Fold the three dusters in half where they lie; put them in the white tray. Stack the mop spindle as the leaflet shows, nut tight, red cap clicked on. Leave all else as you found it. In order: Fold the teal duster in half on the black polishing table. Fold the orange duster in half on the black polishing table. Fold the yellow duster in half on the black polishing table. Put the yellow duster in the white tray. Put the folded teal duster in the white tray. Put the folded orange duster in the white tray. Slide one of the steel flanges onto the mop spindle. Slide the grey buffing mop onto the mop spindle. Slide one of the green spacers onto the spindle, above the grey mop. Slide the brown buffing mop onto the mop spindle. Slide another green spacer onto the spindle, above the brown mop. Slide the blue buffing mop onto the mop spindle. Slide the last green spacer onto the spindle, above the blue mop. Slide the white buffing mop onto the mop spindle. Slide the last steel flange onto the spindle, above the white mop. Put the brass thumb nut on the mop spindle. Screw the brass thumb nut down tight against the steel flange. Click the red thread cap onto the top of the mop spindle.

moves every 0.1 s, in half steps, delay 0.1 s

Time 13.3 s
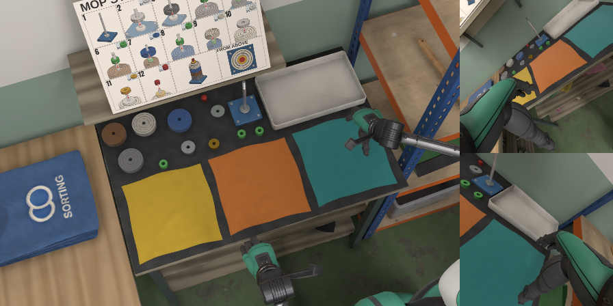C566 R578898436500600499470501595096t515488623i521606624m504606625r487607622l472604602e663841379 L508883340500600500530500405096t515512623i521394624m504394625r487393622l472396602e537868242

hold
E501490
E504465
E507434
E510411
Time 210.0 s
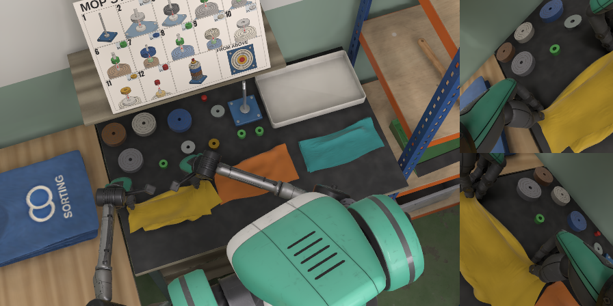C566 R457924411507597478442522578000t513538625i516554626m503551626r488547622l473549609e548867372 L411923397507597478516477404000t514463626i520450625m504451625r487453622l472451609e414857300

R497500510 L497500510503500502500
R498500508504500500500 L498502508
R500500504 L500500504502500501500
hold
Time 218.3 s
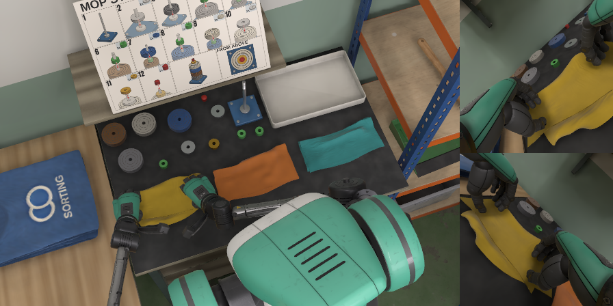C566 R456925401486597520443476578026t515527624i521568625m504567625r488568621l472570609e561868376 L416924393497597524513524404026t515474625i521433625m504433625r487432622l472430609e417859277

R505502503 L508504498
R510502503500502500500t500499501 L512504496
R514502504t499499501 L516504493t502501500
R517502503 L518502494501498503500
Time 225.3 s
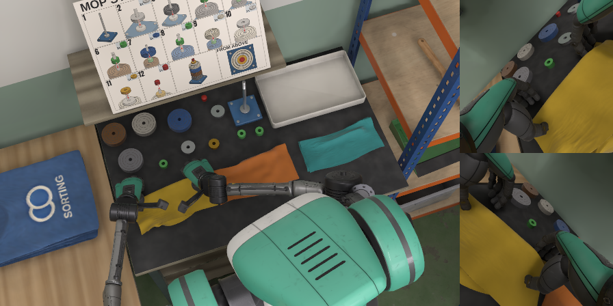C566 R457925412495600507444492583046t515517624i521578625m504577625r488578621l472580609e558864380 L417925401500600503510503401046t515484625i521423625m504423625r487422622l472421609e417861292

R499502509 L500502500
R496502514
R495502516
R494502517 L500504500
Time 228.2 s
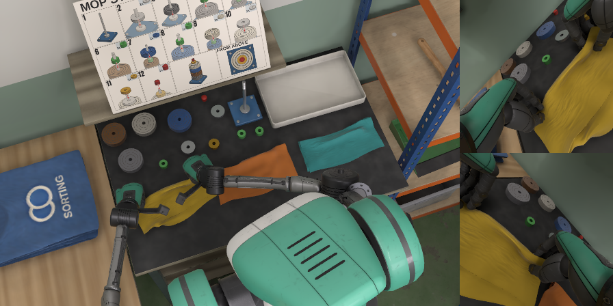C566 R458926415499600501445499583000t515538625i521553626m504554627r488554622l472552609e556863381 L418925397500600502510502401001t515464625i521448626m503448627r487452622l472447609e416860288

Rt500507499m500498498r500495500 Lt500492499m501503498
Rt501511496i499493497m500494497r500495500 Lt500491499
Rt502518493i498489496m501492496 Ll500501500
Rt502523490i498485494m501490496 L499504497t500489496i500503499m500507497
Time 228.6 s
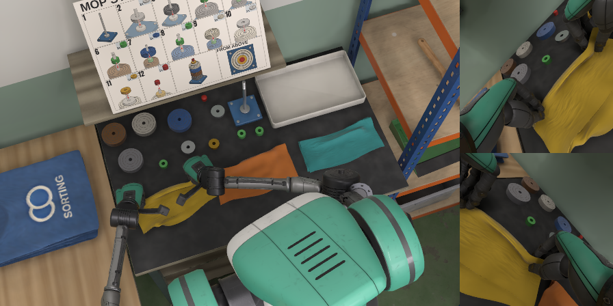C566 R458926414499600501445499583000t515540625i522553626m503553626r488548622l472549609e556863381 L418925396500600502510502401000t515461626i521451625m504447627r487453621l473451609e416860288

Rm501491496 Lt501482493i499507497m501510496
Lt502476490i498511496m501512495
hold
Lt502479491
Lt503479491i500512495
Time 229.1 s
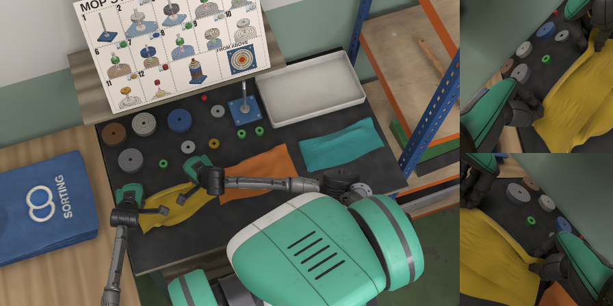C566 R458926414499600501445498583000t515541625i524552626m504552627r488547622l472549609e556863381 L418925396500600502510502401000t514458625i521451625m503448628r487453621l473451609e416860288

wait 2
R503494499 L499496497
R503484499 L499486497
R502478501498500499500 L498480499497498501500
R500478500 L500476500
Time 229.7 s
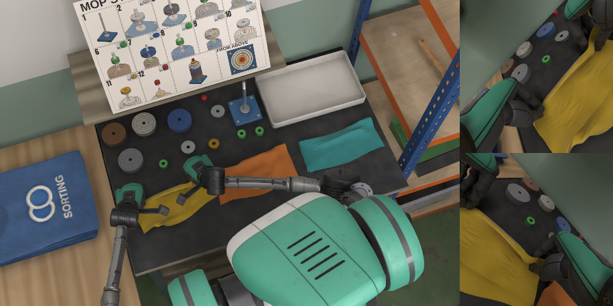C566 R458924414500600501445499583000t515541625i524552626m504551626r488547622l472549609e557863381 L418924396500600501510501401000t515458625i521451625m503449627r487453621l473451609e416859288

R500476500 L500476500498500499500
R500478500 L500478500
R499486502498500499500 L500486500
hold
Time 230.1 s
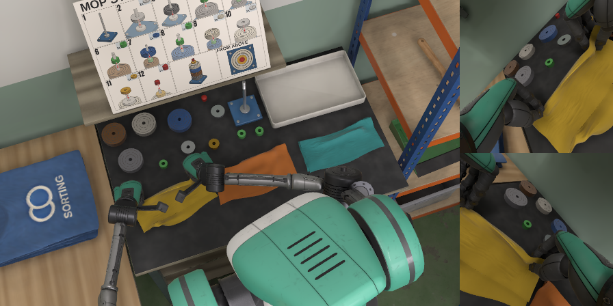C566 R458919414500600500445500583000t515541625i524552626m504551626r488547622l472549609e557862382 L418919396500600500511500401000t515458625i521451625m503449627r487453621l473451609e415858288

hold
hold
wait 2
R502492497 L501492498
R502484492 L502482497
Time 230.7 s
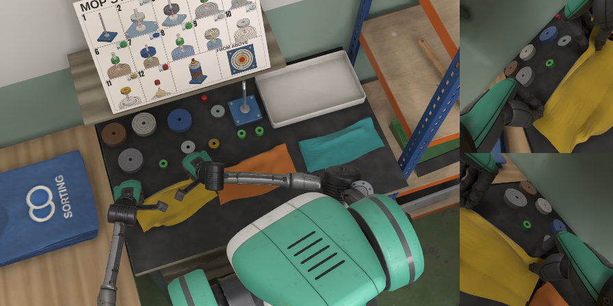C566 R458919414500600500445501583000t515541625i524552626m504551626r488547622l472549609e557862382 L418919396500600500511500401000t515458625i521451625m503449627r487453621l473451609e414858288

R503478490 L502476497
R503476490e508494510 L503474495500498500500
R503472490e508492510 L501470494
R504470489502498501500e508494507 L501468494
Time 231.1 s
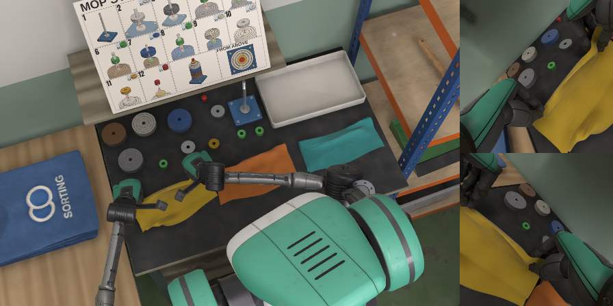C566 R459914412500600500444500583000t515541625i524552626m504551626r488547622l472549609e558861384 L418914395500600500512500401000t515458625i521451625m503449627r487453621l473451609e413856286

R503468488 L503466495500498500500
R506468487 L504466493
R504466489 L502466492499498502500
R504466489 L502464492500498500500
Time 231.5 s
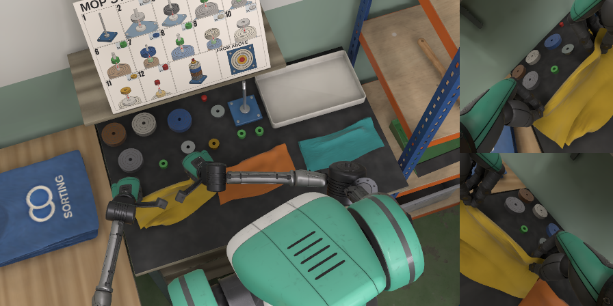C566 R460907410500600501444499583000t515541625i524552626m504551626r488547622l472549609e560860385 L419906394500600500513500401000t514458625i521451625m503449627r487453621l473451609e411853285

R503466488 L501464494500498500500
R503466488 L501466494
R504466489 L503468495500498500500
R503468490 L501468494
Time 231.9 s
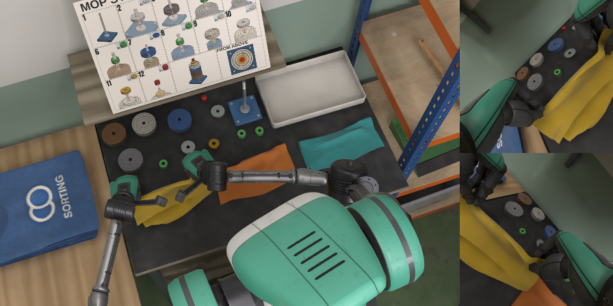C566 R460900407500600501444499583000t515541625i524552626m504551626r488547622l472549609e560859386 L419899392500600500514500401000t514458625i521451625m503449627r487453621l473451609e409851284

R503470490 L501470494498498499500
R503474490 L503474495498498499500
R502476492 L500478496500498500500
R501480494 L499480497500498500500
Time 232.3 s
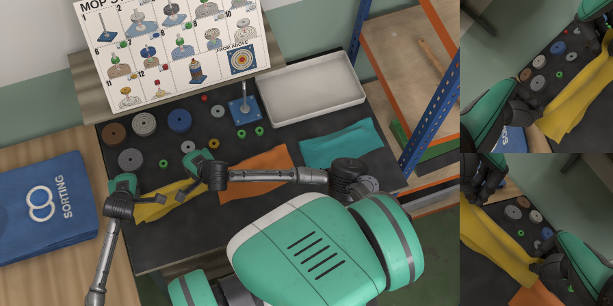C566 R461894405500600501444499583000t515541625i524552626m504551626r488547622l472549609e560859386 L419893391500600500516500401000t514458625i521451625m503449627r487453621l473451609e408849283

R502486497 L501488498500498500500
hold
hold
hold
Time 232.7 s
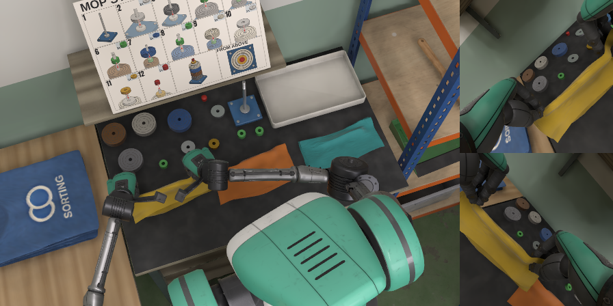C566 R461892405500600500444500583000t515541625i524552626m504551626r488547622l472549609e560858387 L419891391500600500517500401000t515458624i521451625m503449627r487453621l473451609e408848283

hold
hold
hold
hold
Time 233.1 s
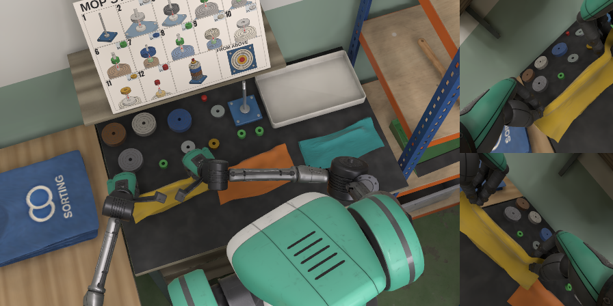C566 R461892405500600500444500583000t515541625i524552626m504551626r488547622l472549609e560858387 L419891391500600500517500401000t515458624i521451625m503449627r487453621l473451609e408848283

hold
hold
hold
hold
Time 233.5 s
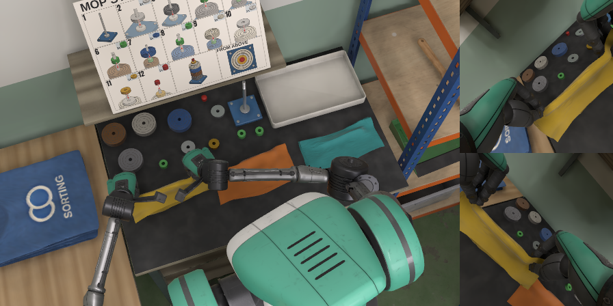C566 R461892405500600500444500583000t515541625i524552626m504551626r488547622l472549609e560858387 L419891391500600500517500401000t515458624i521451625m503449627r487453621l473451609e408848283

hold
hold
hold
hold
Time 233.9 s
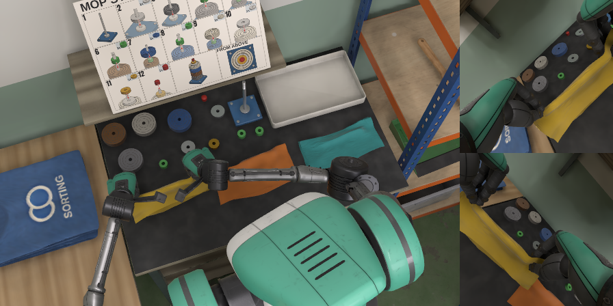C566 R461892405500600500444500583000t515541625i524552626m504551626r488547622l472549609e560858387 L419891391500600500517500401000t515458624i521451625m503449627r487453621l473451609e408848283

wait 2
R498498499e493516484
Re489538461
Re485548444
R502500501e483546439
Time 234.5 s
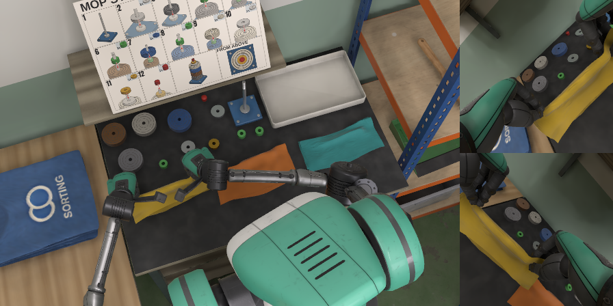C566 R461892405500600500444500583000t515541625i524552626m504551626r488547622l472549609e558865380 L419891391500600500517500401000t514458624i521451625m503449627r487453621l473451609e408848283

Re480540436
Re480532444
hold
hold
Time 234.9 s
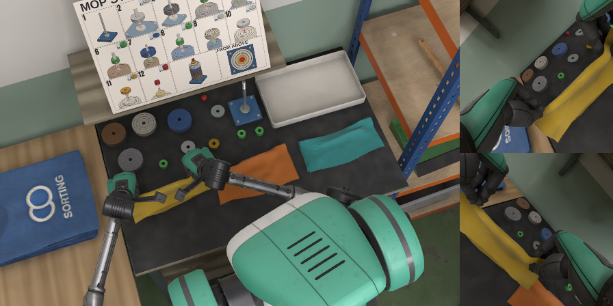C566 R461892405500600500443500583000t515541625i524552626m504551626r488547622l472549609e555871369 L419891391500600500517500401000t514458624i521451625m503449627r487453621l473451609e408848283

L500498500
R500500500500502500500
hold
hold
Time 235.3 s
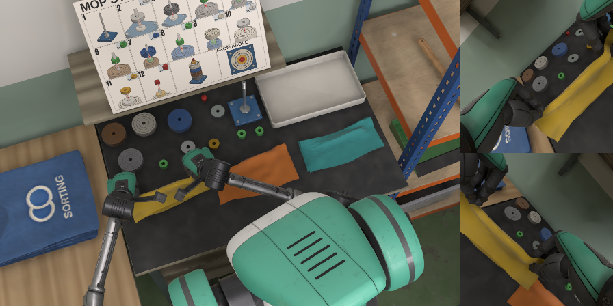C566 R461892405500600500444500583000t515541625i524552626m504551626r488547622l472549609e555871369 L419891391500600500517500401000t514458624i521451625m503449627r487453621l473451609e408848283

B501494496
B504482486
B508466475
B511454466
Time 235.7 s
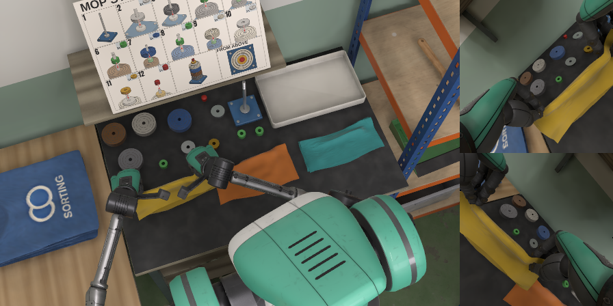C566 R469892410501600501447500585000t515541625i524552626m504551626r488547622l472549609e563871372 L427891398501600500513500401000t514458624i521451625m503449627r487453621l473451609e413848291

R515500510 B512446461
B512443459
B512446461
B510455467
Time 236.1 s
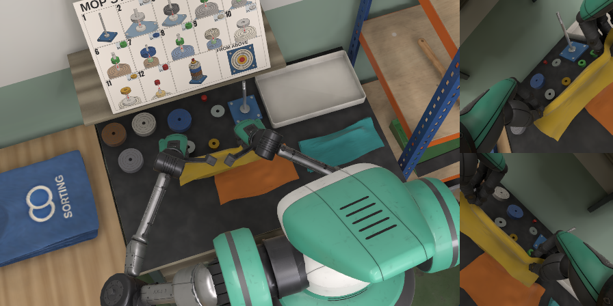C566 R504892430500600500458500591000t515541625i524552626m504551626r488547622l472549609e590871380 L461891423500600499501499400000t514458624i521451625m503449627r487453621l473451609e432848318

B507468476
B504482486
hold
hold
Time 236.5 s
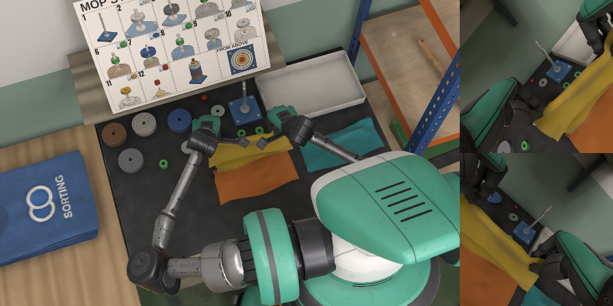C566 R518892436499600500462500593000t515541625i524552626m504551626r488547622l472549609e602871382 L474891431499600499496499400000t514458624i521451625m503449627r487453621l473451609e440848328

hold
hold
hold
hold
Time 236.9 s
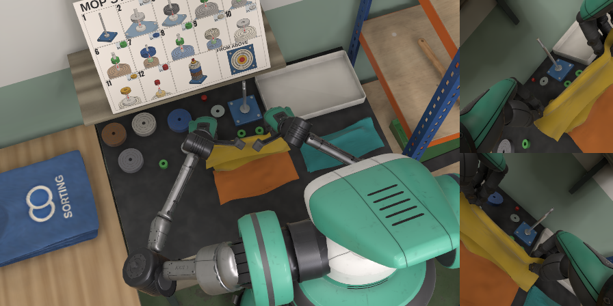C566 R517892436500600500462500593000t515541625i524552626m504551626r488547622l472549609e601871382 L473891431500600500497500400000t514458624i521451625m503449627r487453621l473451609e440848327

hold
hold
hold
hold
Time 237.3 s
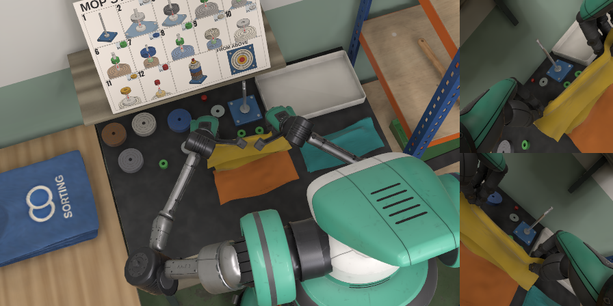C566 R517892436500600500462500593000t515541625i524552626m504551626r488547622l472549609e601871382 L473891431500600500497500400000t514458624i521451625m503449627r487453621l473451609e440848328

hold
hold
hold
hold
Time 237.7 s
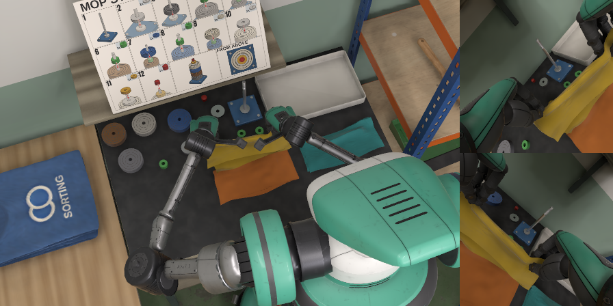C566 R517892436500600500462500593000t515541625i524552626m504551626r488547622l472549609e601871382 L473891431500600500497500400000t514458624i521451625m503449627r487453621l473451609e440848327

hold
hold
R500498500 L500498500
Re499508504 Le497506501
R500498500e495516507 L500498500e495512502
